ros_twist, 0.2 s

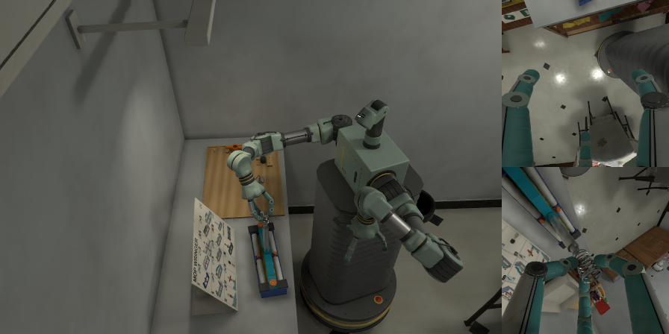R 514 71 336, -20 54 -82, -28 77 58, 30, tips 0 -21 145, 21 11 146, -21 10 146. L 253 361 403, 0 0 -100, 0 -100 0, 142, tips 0 82 147, 71 -41 147, -71 -41 147. Base. Camera 796 1040 1624, -17 -68 -71, -95 30 -6

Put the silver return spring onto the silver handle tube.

right_twist: {linear: {x: 0.003, y: 0.002, z: -0.061}, angular: {x: 0.00, y: 0.00, z: 0.00}}
right_gripper: {position: 0.015}
right_thumb: {thumb_x: 0.000, thumb_y: 0.000, thumb_z: 0.000}
right_index: {index_x: 0.000, index_y: 0.000, index_z: 0.000}
right_middle: {middle_x: 0.000, middle_y: 0.000, middle_z: 0.000}
left_twist: {linear: {x: 0.000, y: 0.000, z: 0.000}, angular: {x: 0.00, y: 0.00, z: 0.00}}
left_gripper: {position: 0.142}
left_thumb: {thumb_x: 0.000, thumb_y: 0.000, thumb_z: 0.000}
left_index: {index_x: 0.000, index_y: 0.000, index_z: 0.000}
left_middle: {middle_x: 0.000, middle_y: 0.000, middle_z: 0.000}
cmd_vel: {linear: {x: 0.000, y: 0.000}, angular: {z: 0.00}}
